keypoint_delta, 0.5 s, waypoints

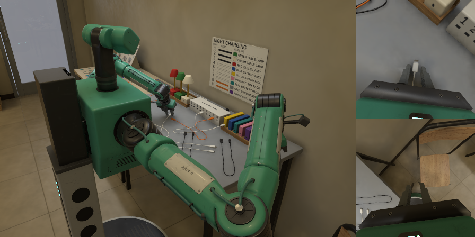R 323 506 691, 25 97 0, -2 0 -100, 25. L -50 702 1465, 19 87 47, 92 1 -38, 28. Base. Camera 723, 0 45 89, 100 -1 0

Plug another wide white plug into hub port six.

R500501500 L500507500495499503504499499
